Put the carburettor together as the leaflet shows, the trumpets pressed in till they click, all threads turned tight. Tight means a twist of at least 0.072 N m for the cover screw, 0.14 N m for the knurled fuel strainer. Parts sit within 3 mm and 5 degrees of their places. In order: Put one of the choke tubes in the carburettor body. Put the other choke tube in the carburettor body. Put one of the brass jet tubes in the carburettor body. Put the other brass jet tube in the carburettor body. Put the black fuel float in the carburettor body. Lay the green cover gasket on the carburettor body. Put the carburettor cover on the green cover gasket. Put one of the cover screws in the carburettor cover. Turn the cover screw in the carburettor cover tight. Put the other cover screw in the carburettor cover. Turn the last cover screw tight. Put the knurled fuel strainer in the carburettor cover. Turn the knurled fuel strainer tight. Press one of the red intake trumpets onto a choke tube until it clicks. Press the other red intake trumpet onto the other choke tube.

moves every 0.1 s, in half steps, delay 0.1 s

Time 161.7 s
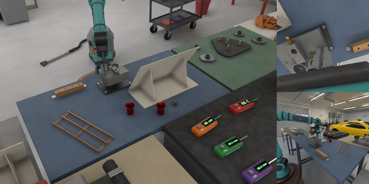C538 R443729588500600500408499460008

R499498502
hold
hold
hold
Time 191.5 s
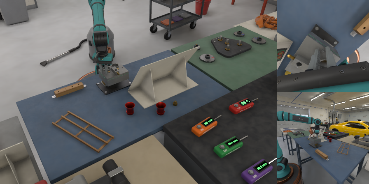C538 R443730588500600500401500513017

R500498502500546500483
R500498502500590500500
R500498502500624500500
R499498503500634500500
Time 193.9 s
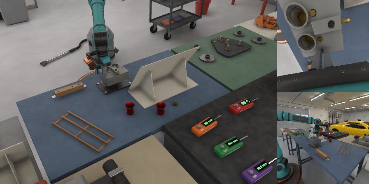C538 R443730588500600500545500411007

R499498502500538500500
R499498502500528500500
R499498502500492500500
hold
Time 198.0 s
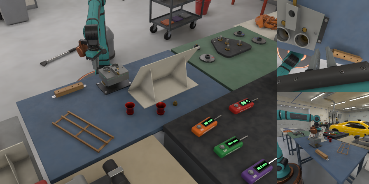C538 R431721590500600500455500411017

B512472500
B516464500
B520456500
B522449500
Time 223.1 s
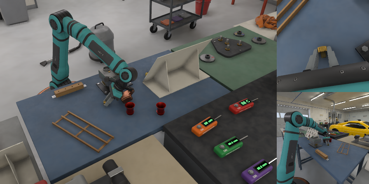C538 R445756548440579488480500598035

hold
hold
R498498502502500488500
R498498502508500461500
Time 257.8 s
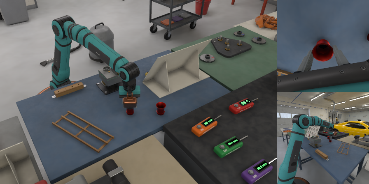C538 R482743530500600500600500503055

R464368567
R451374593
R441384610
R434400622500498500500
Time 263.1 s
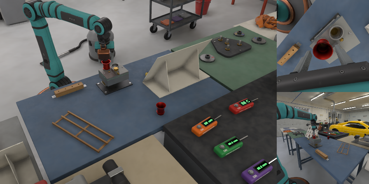C538 R446715599500600500600500504068

R568460439500504500500
R591464417500506500503
R607470403500506500500
R614476400500506500500
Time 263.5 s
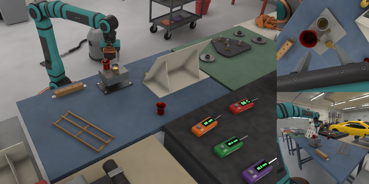C538 R460708587500600500600500501071

R615482397500506500500
R616488396500508500500
R615496395498508500500
R616502396498508500500
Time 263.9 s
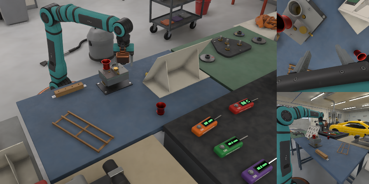C538 R480706569499600500600501497071

R615508396498508498503
R614514397500506498500
R613524398500506498500
R612534401500506500500
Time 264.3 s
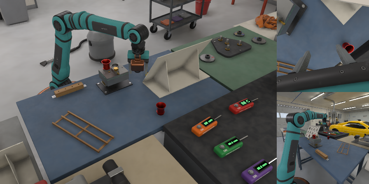C538 R499709552499600500600501493074

R609550402500508500500
R603564408500508498500
R591586417500508498500
R577604432498506498500
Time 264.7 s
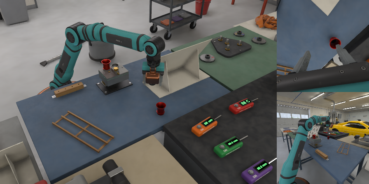C538 R517719535499600501599501488074

R555614451498506500500
R534610469
R514576486
R503538495
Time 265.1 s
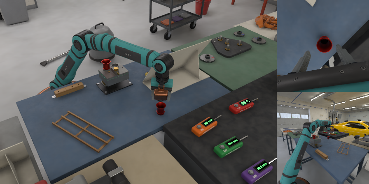C538 R525738528499600500599501486074

R498510500500500498500
hold
hold
hold
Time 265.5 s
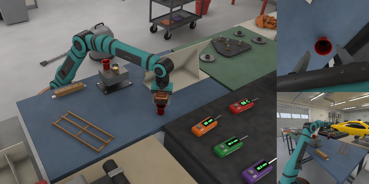C538 R525739528500600500599500486074

R500512502
R502526502
R502536502
R500534502
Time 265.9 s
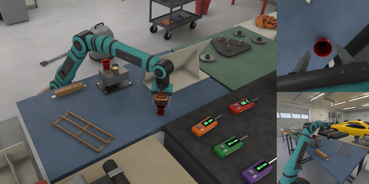C538 R526743528500600500599501486074

R498522502498500498500
hold
hold
hold
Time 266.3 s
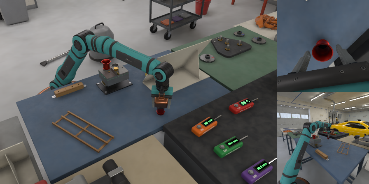C538 R526746528500600499599500486074

hold
R498496502500500500460
R498496502500500500460
R498496502500500500460
R498496502500500500460
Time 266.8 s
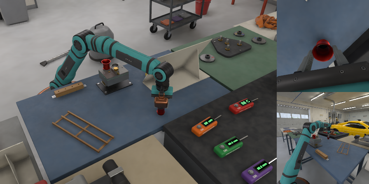C538 R526746528500600500599500486054

R498496502500500500490
R498496500500500500490
R498496500500500500490
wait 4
R495458505
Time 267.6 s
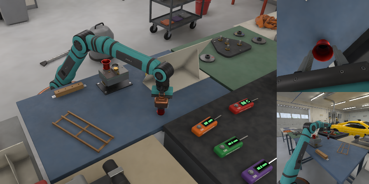C538 R526746528500600500599500486054

R491418509
R484378518500502498500
R474362530500504500500
R460362546500506500500
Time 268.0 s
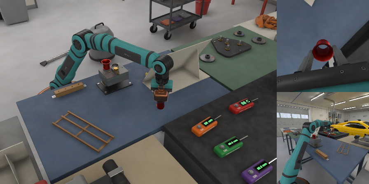C538 R524730531500600499599500485054

R447368563500506500500
R432382578500506500500
R420398591500506500500
R412418601502508500500
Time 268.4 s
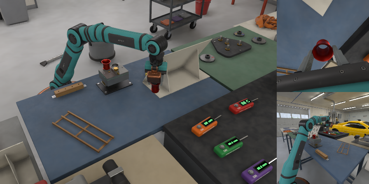C538 R514710542500600499598500481054

R406432607502508500500
R404448613
R400460616500506500500
R400474619500506502500
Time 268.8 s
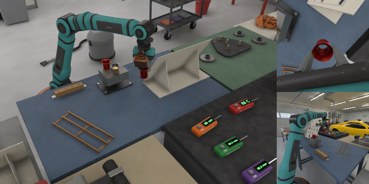C538 R498701561501600500597499477054

R396484620500508502500
R397496620500506500500
R398504619500506500500
R399512618500506500500
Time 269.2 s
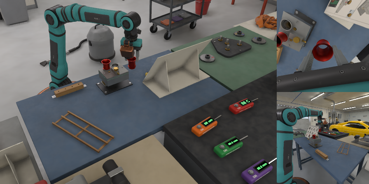C538 R481700581501600499596499473054

R400522619500506500500
R400534616500506500500
R405544609500506500500
R424554586
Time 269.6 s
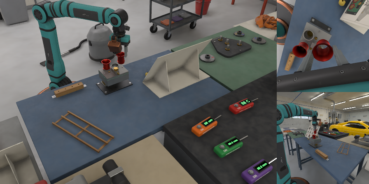C538 R465705600501600499595499470054

R448558561
R472542532
R488522514
R494504506
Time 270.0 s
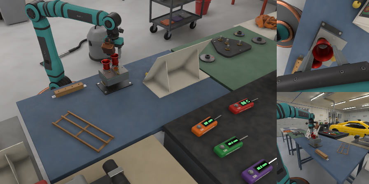C538 R459713608500600499595500469054

hold
hold
hold
R498500501
R499504503
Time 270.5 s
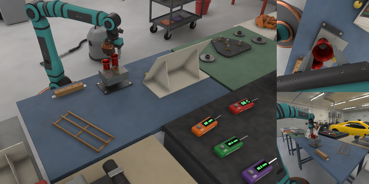C538 R458714608500600499595500469054

R499508503
R499510503
R498510501
R496512501
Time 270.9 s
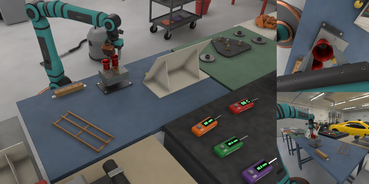C538 R459715608500600499595499469054

R496512501
R497512503
R499510503
R499510503
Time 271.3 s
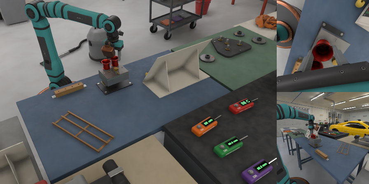C538 R458718608500600499595500469054

R498512501
R498514501
R498516501
hold
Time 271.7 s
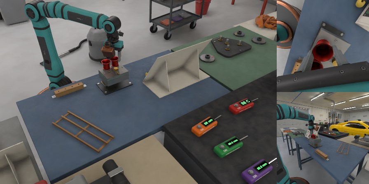C538 R459719608501600499595499469053

hold
R497504503
R497494503
R497492503
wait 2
R497494503503500501515
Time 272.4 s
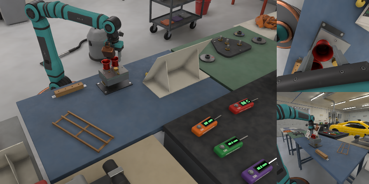C538 R459719608501600499595499469053

R496496501
R498498501
R498500501500500500500
hold
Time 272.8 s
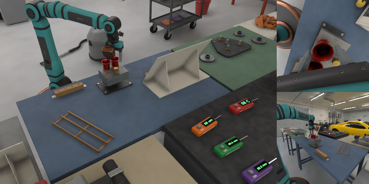C538 R459719608500600500595500469068

hold
hold
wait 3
R499484503
R502470499502502499497
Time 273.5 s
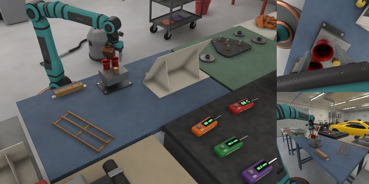C538 R458718608500600500595500469068

R515458489513512500500
R535456474526524502493
R568460451544540504500
R592466434559552503493
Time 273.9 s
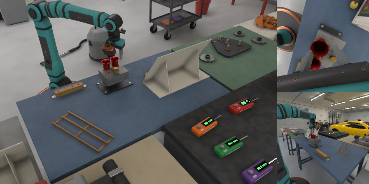C538 R464711604500599512591505458058

R611474420567558498500
R615478415572562494493
R618482414572562489500
R620486417571564483496
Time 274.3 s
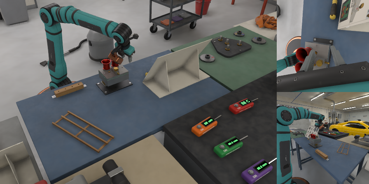C538 R483708591513587548572525435044

R622492420571564477500
R621496425568562474500
R608506440559556474500
R586512458546546477500
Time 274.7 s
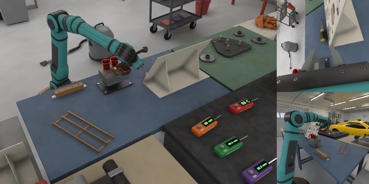C538 R504707578543561567552544427040

R553512477529530484500
hold
hold
hold
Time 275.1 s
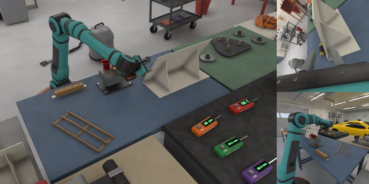C538 R510709575555549568546550426040

hold
R507504511
R516510524
R523514531
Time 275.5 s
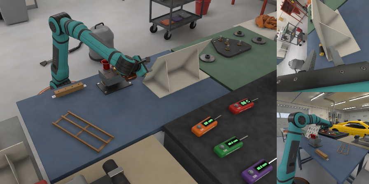C538 R512710576556549567546550426040

R522516533
R520516529
R520516529
R520516529
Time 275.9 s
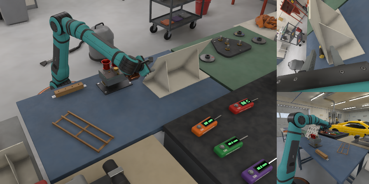C538 R516713581556549567546550426040

R518514528
R512510519
hold
hold
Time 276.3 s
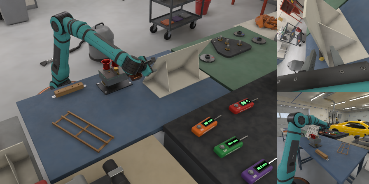C538 R518716584556549567546550426040

hold
R499496502500500500460
hold
hold
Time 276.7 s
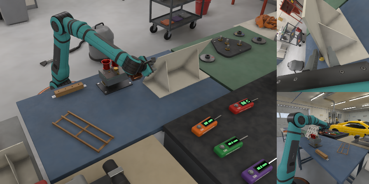C538 R519716584556549567546550426006

hold
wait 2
R490496496
R485496491
R473496479
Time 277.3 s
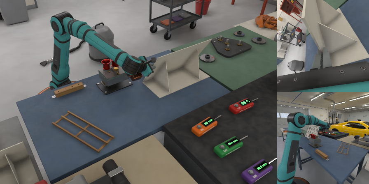C538 R518716584556549567546550426003

R464496471
R454496460
R449496454
R445496449501498498500
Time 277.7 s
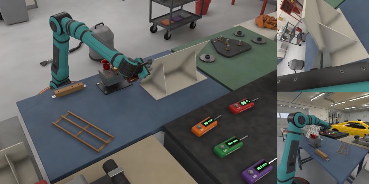C538 R511716577555549568546550427003

R441496447
R440496446
R442496446
R447496452
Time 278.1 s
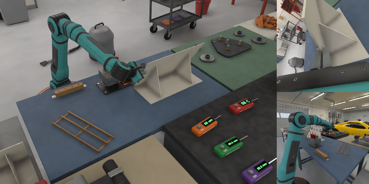C538 R502716568555549568547550427003

R455496459
R464496470
R475496479
R486496489
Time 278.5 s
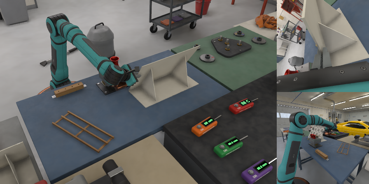C538 R495716562555549568546550427003

hold
hold
hold
R496496502500500500537
R496494500
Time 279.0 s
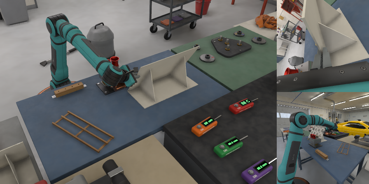C538 R495716561555549568546550427003

R485484486
R472474470
R459462453
R454458449
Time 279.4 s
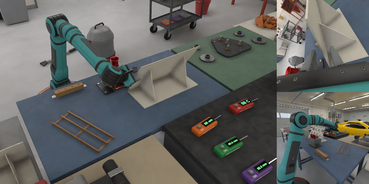C538 R492713558555549568546550427040

R464468460
R480482480501500498500
hold
hold
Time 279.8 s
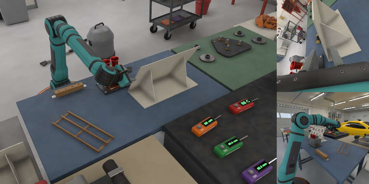C538 R487709552555548568546550427040

hold
R484486488
R473474471
R464466460
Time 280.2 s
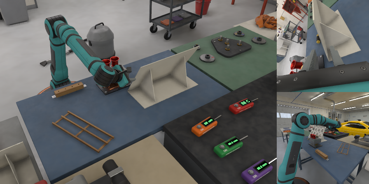C538 R485707550555548568547550427040

R464468460
R474476474
R485488486
R495494497
